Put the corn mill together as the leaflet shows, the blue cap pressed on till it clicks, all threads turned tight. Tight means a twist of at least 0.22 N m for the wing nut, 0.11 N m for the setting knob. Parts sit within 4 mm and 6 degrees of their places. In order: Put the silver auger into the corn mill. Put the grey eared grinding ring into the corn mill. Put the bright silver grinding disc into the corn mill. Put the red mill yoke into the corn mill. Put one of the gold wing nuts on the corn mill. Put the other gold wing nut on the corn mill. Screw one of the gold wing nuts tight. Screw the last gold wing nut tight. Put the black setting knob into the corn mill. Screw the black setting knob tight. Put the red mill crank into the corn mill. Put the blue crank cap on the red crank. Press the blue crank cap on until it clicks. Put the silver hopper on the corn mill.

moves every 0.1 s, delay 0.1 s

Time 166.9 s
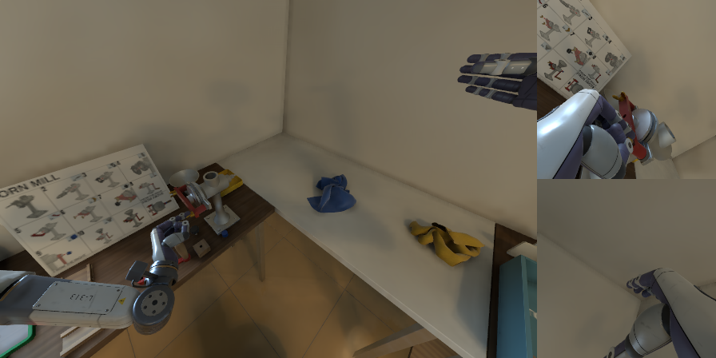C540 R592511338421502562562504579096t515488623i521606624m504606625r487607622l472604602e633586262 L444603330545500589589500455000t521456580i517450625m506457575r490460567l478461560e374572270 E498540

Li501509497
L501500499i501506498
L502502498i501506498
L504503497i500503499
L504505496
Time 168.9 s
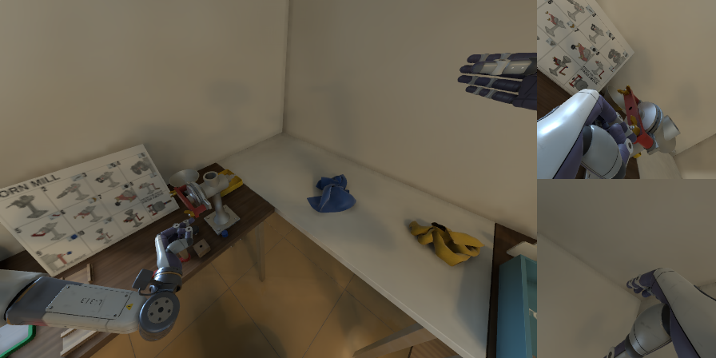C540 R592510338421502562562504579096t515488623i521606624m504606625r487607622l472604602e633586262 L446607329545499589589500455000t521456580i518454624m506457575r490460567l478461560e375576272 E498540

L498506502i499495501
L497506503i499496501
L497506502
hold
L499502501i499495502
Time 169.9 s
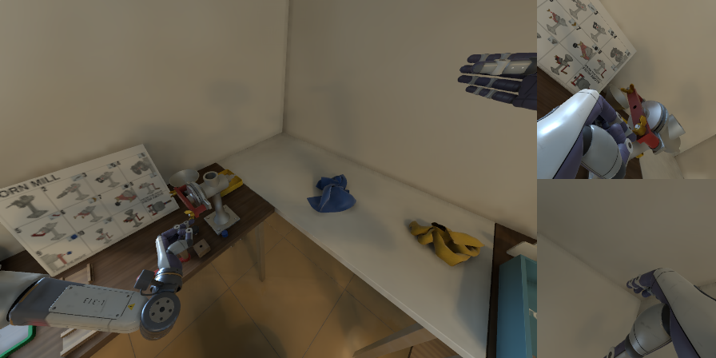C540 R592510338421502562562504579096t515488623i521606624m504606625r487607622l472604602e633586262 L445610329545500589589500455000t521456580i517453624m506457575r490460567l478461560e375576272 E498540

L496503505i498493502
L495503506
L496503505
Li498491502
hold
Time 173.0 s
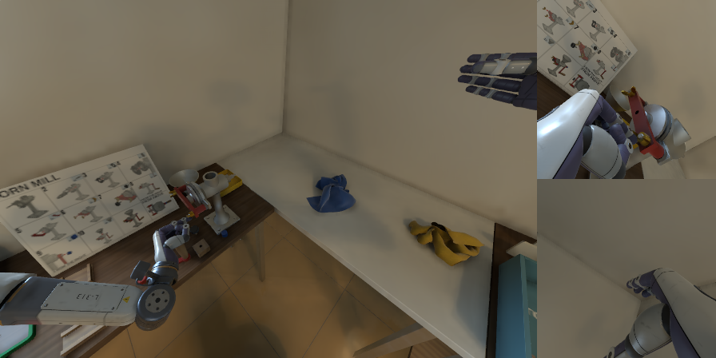C540 R592510338421502562562504579096t515488623i521606624m504606625r487607622l472604602e632586263 L441610333546501589589500454000t521457580i518458623m506457575r490460567l478461560e373573270 E498540

L493491508
hold
hold
L493490507
L493488508
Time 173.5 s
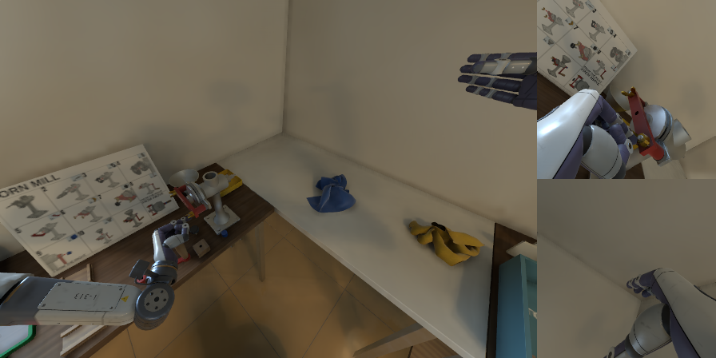C540 R592510338421502562562504579096t515488623i521606624m504606625r487607622l472604602e632586262 L441610333546502589589500454000t521457581i518458622m506457575r490460567l478461560e372573269 E498540

hold
hold
hold
L490488504
L487488501
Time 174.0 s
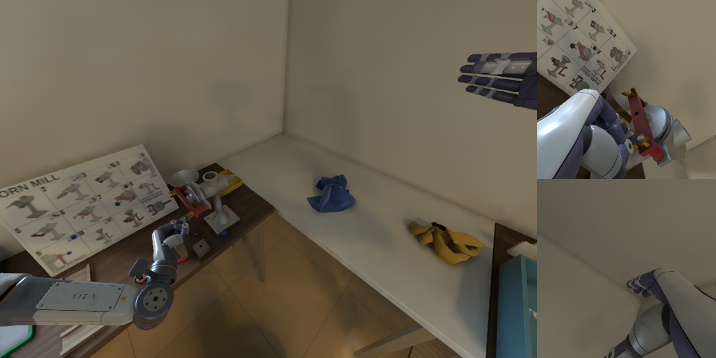C540 R592511338421502562562505579096t515488623i521606624m504606625r487607622l472604602e632586262 L441609333547502588588500453000t521457581i518458622m506457575r490460567l478461560e372572268 E498540

L484488498
L482489495
L483489495e494491490
hold
L497498500i500499500
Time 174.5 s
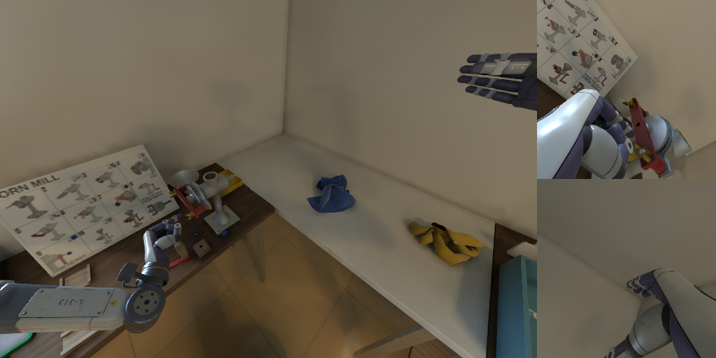C540 R592511338421502562562504579096t515488623i521606624m504606625r487607622l472604602e633587262 L437607332545500589589500455000t521456580i515442627m506457575r490460567l478461560e371570264 E498540

Li501509498
Li501509498
hold
hold
L499499499
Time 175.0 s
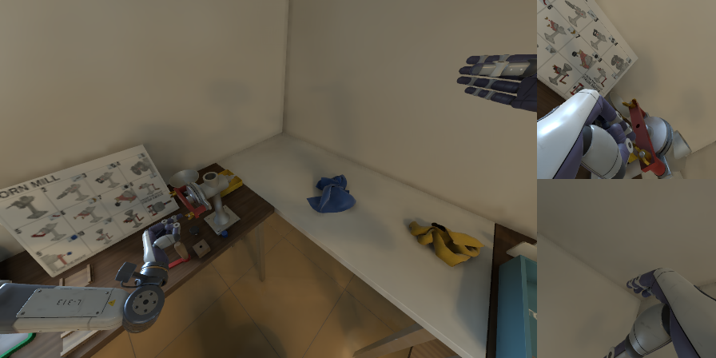C540 R592511338421502562562504579096t515488623i521606624m504606625r487607622l472604602e633587262 L436607332545500589589500455000t521456580i517452625m506457575r490460567l478461560e370570264 E498540

hold
hold
L500500500
hold
hold
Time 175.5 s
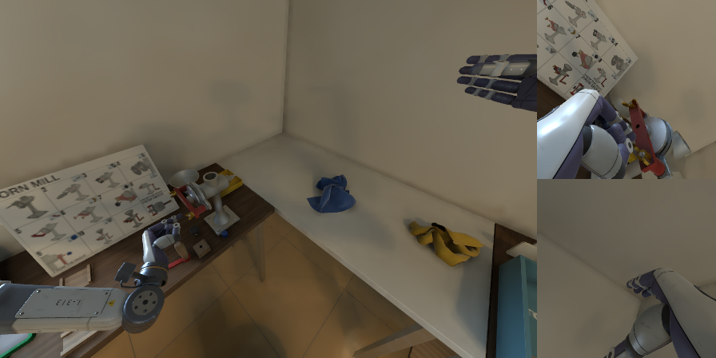C540 R592511338421502562562504579096t515488623i521606624m504606625r487607622l472604602e633586262 L436607332545500589589500455000t521456580i517452625m506457575r490460567l478461560e370570264 E498540

L507491492
L514483486
L513485488
L506494496
L504499503
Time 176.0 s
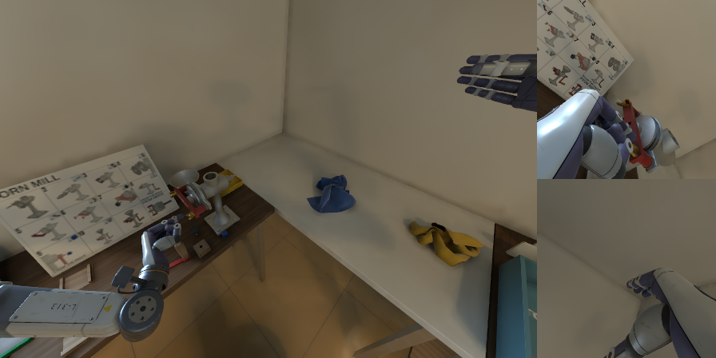C540 R592511338421502562562504579096t515488623i521606624m504606625r487607622l472604602e632586262 L440602328545500589589500455000t521456580i517452625m506457575r490460567l478461560e370570265 E498540

L506500507
L508500508
L508500507
L508502502
L507505497
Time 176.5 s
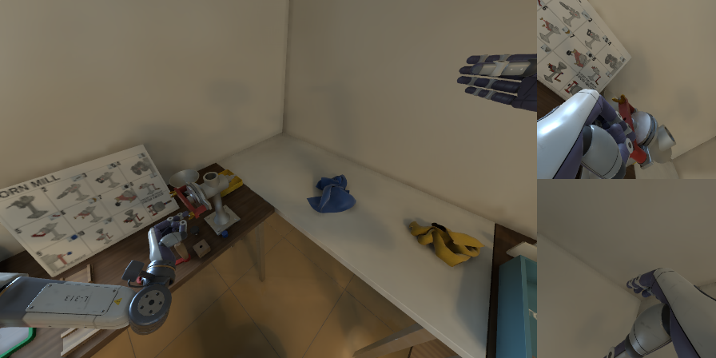C540 R592511338421502562562504579096t515488623i521606624m504606625r487607622l472604602e633586262 L444602330545500589589500455000t521456580i517452625m506457575r490460567l478461560e373572269 E498540

L506507494
L505507495
L503505497i500501500
hold
hold
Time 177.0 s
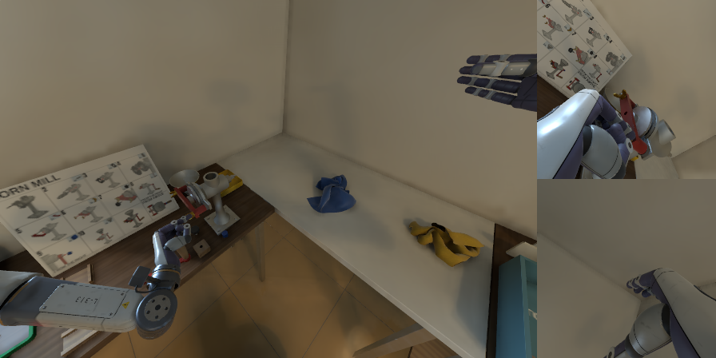C540 R592511338421502562562504579096t515488623i521606624m504606625r487607622l472604602e633586262 L445604329545499589589501455000t521456580i517450625m506457575r490460567l478461560e375575271 E498540

hold
L501505499i500504499
L502507498
L502508498i501504499
L502510498i501505498
Li501507498
hold
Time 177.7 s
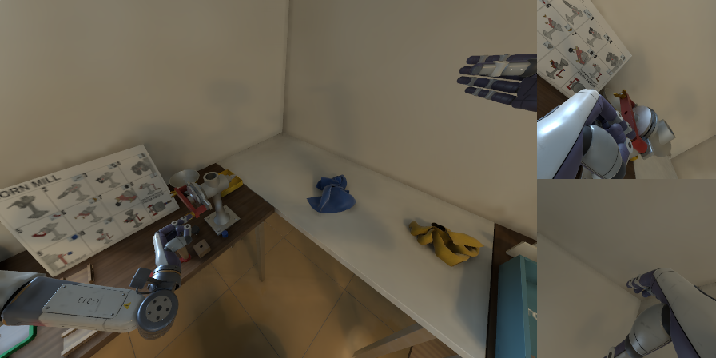C540 R592511338421502562562504579096t515488623i521606624m504606625r487607622l472604602e633587262 L446604329545498589590501455000t521456580i518449625m506457575r490460567l478461560e375575272 E498540

hold
L502510499i500508497
L501512499
L501512499i500509497
hold
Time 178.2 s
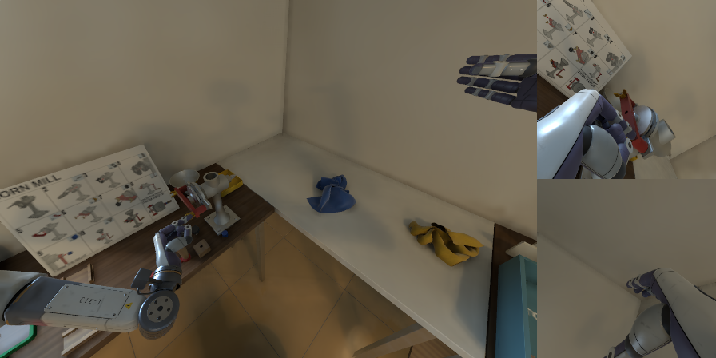C540 R592511338421502562562504579096t515488623i521606624m504606625r487607622l472604602e633587263 L446605329545497589590501455000t521456580i518450625m506457575r490460567l478461560e375576272 E498540

Li500509497
Li501510496
hold
L502510498i501510496
L502507498
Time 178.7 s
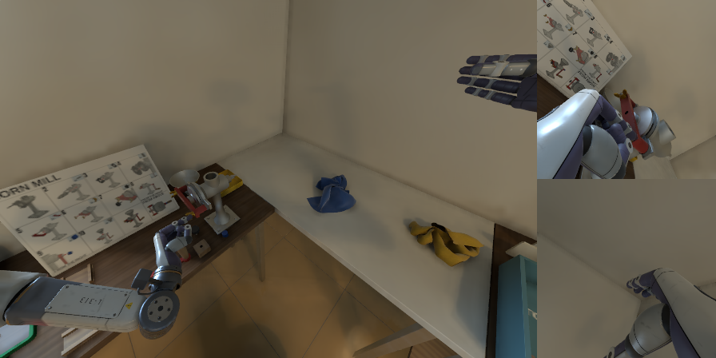C540 R592511338421502562562504579096t515488623i521606624m504606625r487607622l472604602e633587262 L446605329544497590590501456000t521456580i517450625m506457575r490460567l478461560e375576272 E498540

L501503499
L500500499e498495500
L497497496i502511496
L493497491i502511496
L490498488i501507497
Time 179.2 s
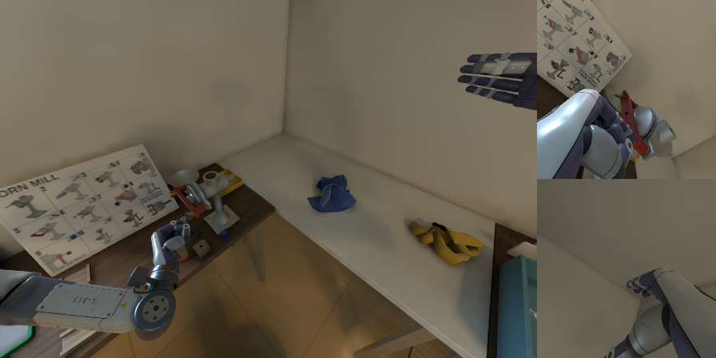C540 R592510338421502562562505579096t515488623i521606624m504606625r487607622l472604602e633586262 L444603327545500589589500455000t521456580i518459622m506457575r490460567l478461560e373573269 E498540

L490499489i499500500
L493499494i499497501e494499487
Li499496502
hold
Li500498501
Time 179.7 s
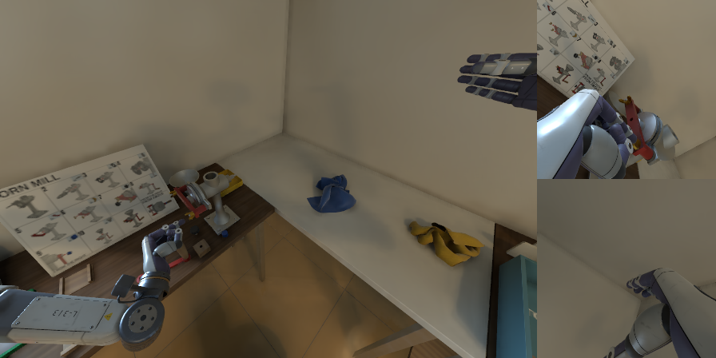C540 R592511338421502562562504579096t515488623i521606624m504606625r487607622l472604602e633586262 L442603325545500589589500455000t521456580i518455623m506457575r490460567l478461560e371572265 E498540

Li499497501
hold
hold
L500501500
L500501501
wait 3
Lt500499502i500496501
Lt499502518i498482504m500499511
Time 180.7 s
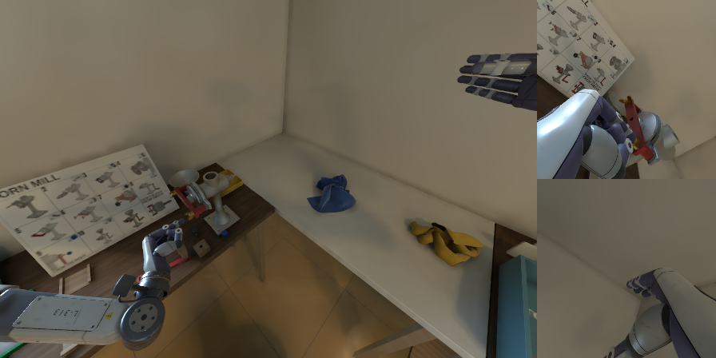C540 R592511338421502562562504579096t515488623i521606624m504606625r487607622l472604602e633586262 L442603325545500589589500455000t521456581i517453624m506457575r490460567l478461560e371573265 E498540

Lt497519538i499463504m499488532
Lt495542540i502453501m499458546l501500500
Lt495551522i505463498m500446536
Li504476496m501454516
Lt499517498i505488497m502474502
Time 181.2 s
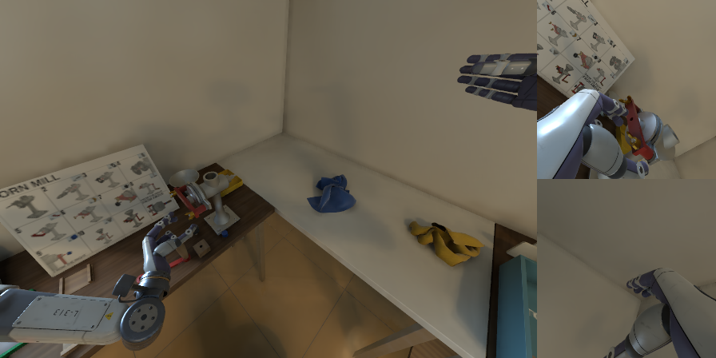C540 R592511338421502562562504579096t515488623i521606624m504606625r487607622l472604602e633586262 L442603325545500589589500455088t515506624i520401626m505404626r490460567l478461560e371573265 E498540

Lt500507499
Li502497499
hold
L498502500499499498500t500488502i500512501m500512500
L495505500497496495500t500486502
L490508501495493490500t500486501i500511500m500511500
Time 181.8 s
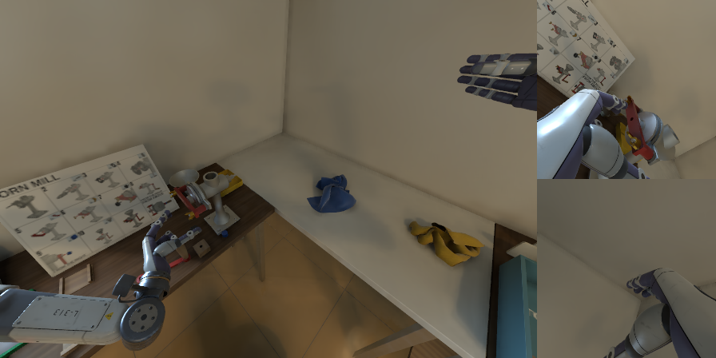C540 R592511338421502562562504579096t515488623i521606624m504606625r487607622l472604602e633586262 L441604325544500590590498456088t515505625i523403626m507401626r490460567l478461560e371573265 E498540

L487510502493492487500t500491499i500510499m500511499
L484513503492491485500t500491500i500511500m500511500
L482514503491490485500t500489500i500511500m500512500
L479515505491489484500t500494500i500502500m500502500r500500499l501500499
L477515506491489484500t501480497i500508499m499508498r500500497l501499498
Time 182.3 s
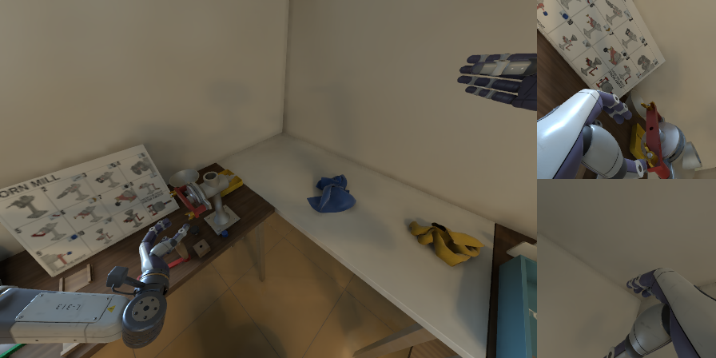C540 R592511338421502562562504579096t515488623i521606624m504606625r487607622l472604602e633586262 L433610326530503595592473471053t515488625i523420625m507418626r490459567l478461560e370573263 E498540

L476515507491490485500t500501500i500501500m500501500r500501500l500499500
L478514507491490485500t501487498i500510499m500511499r500500499l500500499
L481511508492490485500t499506501i500499501m500500501r500500501l500500501
L484510507492490484500i500498500
L484509507491490485500
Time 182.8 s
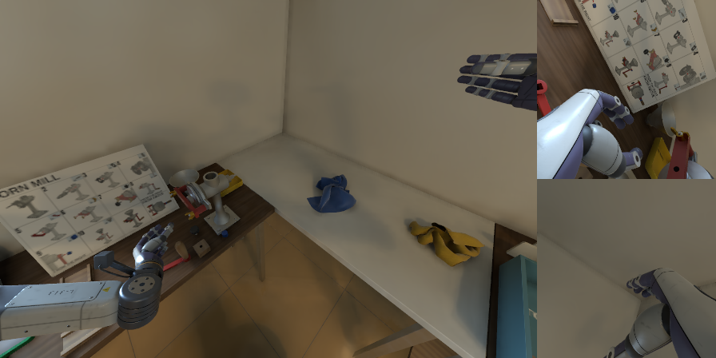C540 R592511338421502562562504579096t515488623i521606624m504606625r487607622l472604602e633586262 L422617330515510598584446493040t515479624i523425626m506424625r490460565l478461559e368570258 E498540

L484509507491490485500
L486509508491490485500
L486509508491490484500
L487508508491490484500
L487508507491490485500
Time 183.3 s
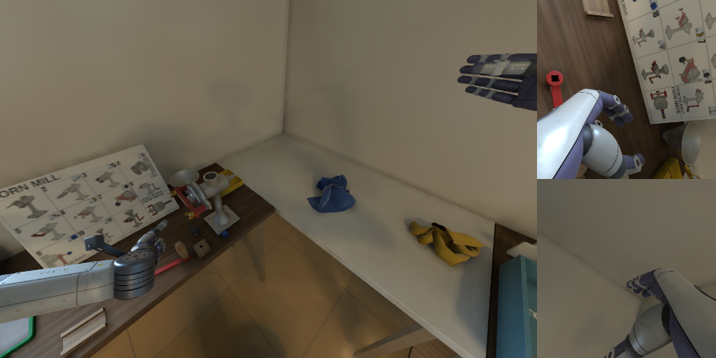C540 R592511338421502562562504579096t515488623i521606624m504606625r487607622l472604602e633586262 L414622334502523597566427516047t515484625i523422625m506422626r490460566l478461560e366566255 E498540

L487508508491490485500
L488508508491490485500
L490507508492490484500
L491508508492489484500
L492507508491490485500
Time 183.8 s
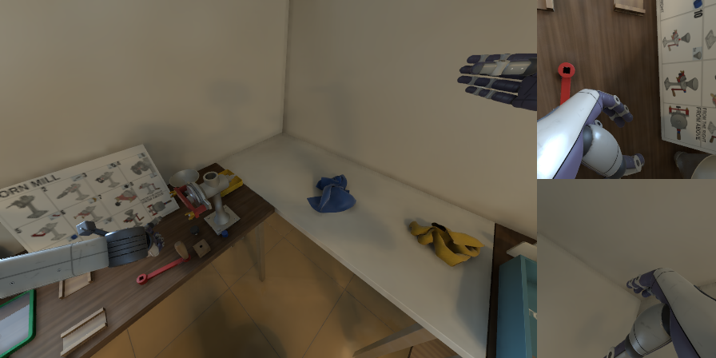C540 R592511338421502562562504579096t515488623i521606624m504606625r487607622l472604602e633586262 L408626337494537593540416537047t515484625i523422625m506422626r490460566l478461560e365563254 E498540

L493507508491490485500
L494507508491490484500
L496507508491490484500
L497506508492490485500
L499506507492490485500e502497507
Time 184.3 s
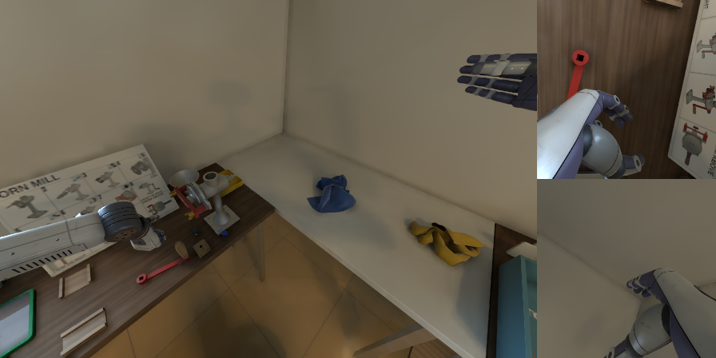C540 R592511338421502562562504579096t515488623i521606624m504606625r487607622l472604602e633586262 L405630341490553584509416554047t515484625i523422625m506422626r490460566l478461560e366562256 E498540

L501505507492490485500e502496508
L503505506491490484500
L504505505491490484500
L505504505491490484500
L506504505492490485500
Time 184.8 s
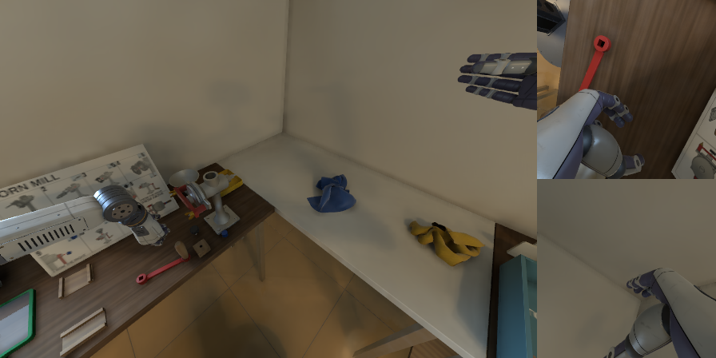C540 R592510338421502562562504579096t515488623i521606624m504606625r487607622l472604602e633586262 L406633343492567574478427564047t515484625i523422625m506422626r490460566l478461560e367562259 E498540

L508503505492490485500
L509503504492490485500
L510503503491490484500
L511502503491490484500
L512502502492490484500
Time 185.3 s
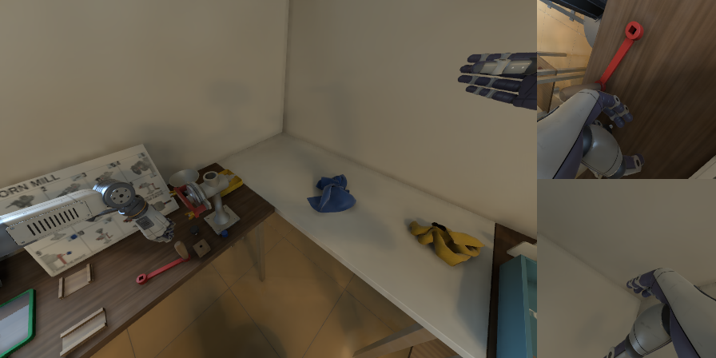C540 R592510338421502562562504579096t515488623i521606624m504606625r487607622l472604602e633586262 L410635345500578562449446567047t515484625i523422625m506422626r490460566l478461560e369564263 E498540

L514502502492490485500
L516502502492490485500
L519501502492490485500
L521502501492490484500
L522502500491490484500
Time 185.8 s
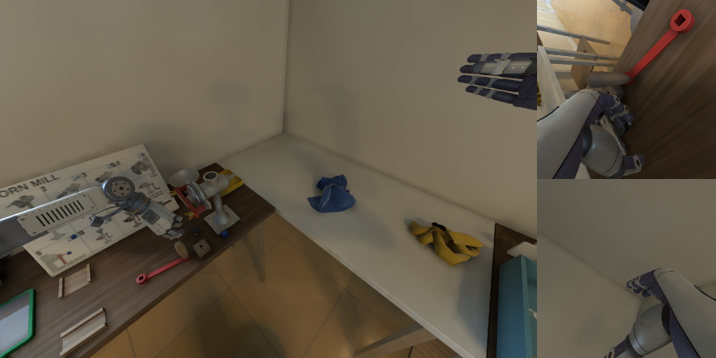C540 R592510338421502562562504579096t515488623i521606624m504606625r487607622l472604602e633586262 L419636346511585552427472562047t515484625i523422625m506422626r490460566l478461560e370567266 E498540

L523502500491490484500
L521501501493491486500
L517501500494493489500
L511500500496495493500
hold
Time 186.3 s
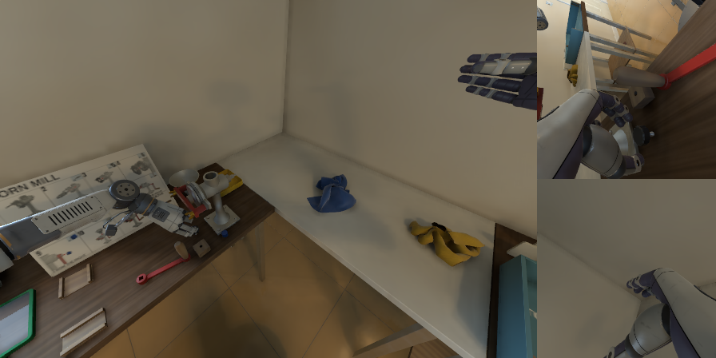C540 R592510338421502562562504579096t515488623i521606624m504606625r487607622l472604602e633586262 L429637345524587543414498552047t515484625i523422625m506422626r490460566l478461560e372571268 E498540

hold
hold
L501509502501501500500e502500504
L503517504
L504521505
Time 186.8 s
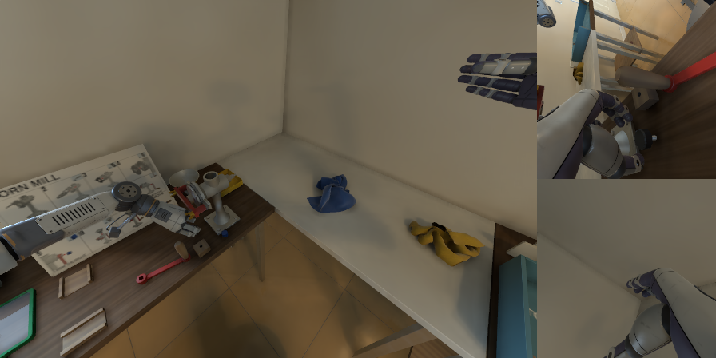C540 R592510338421502562562504579096t515488623i521606624m504606625r487607622l472604602e633586262 L431640346526587543414500551047t515484625i523422625m506422626r490460566l478461560e373572269 E498540

L503518505
L501512503
hold
hold
hold
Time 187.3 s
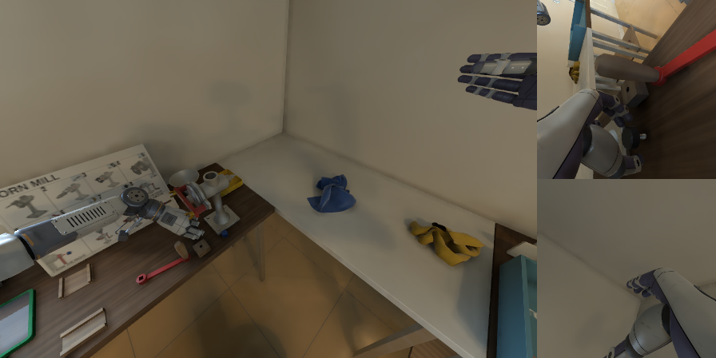C540 R592510338421502562562504579096t515488623i521606624m504606625r487607622l472604602e633586262 L431645348525587543414500551047t515484625i523422625m506422626r490460566l478461560e374574271 E498540

hold
Lt500494500i500505501m500505500
hold
Lt500494500i500505500m500505500
Lt500495500i500507500m500505500
Lt500495500i500507500m500505500
Lt500495500i500506500m500505500
